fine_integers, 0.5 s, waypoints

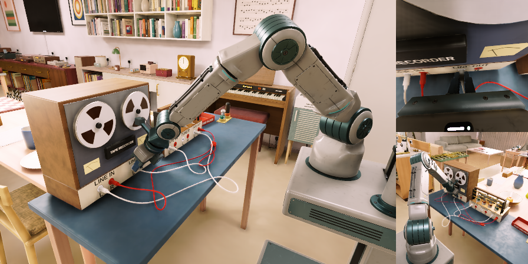R 640 314 850, 59 2 -80, 3 -100 0, 11. Base. Camera 137 806 1264, 45 -81 -38, -87 -49 3
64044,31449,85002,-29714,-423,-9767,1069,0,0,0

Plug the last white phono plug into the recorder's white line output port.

63982,31604,85082,-29752,-394,-9822,2569,-37,0,11
